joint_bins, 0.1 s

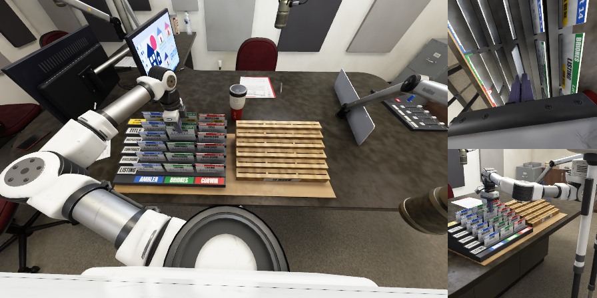R joints -76 96 85 102 83 93 63, 698 205 175, 0 -1 -100, 100 1 0, 1. Torso joints 609. Base. Head 2 52. Camera 245 2 633, 61 2 -79, 3 -100 0

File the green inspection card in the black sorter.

128 127 129 128 129 127 128 0 128 128 128 128 128 128
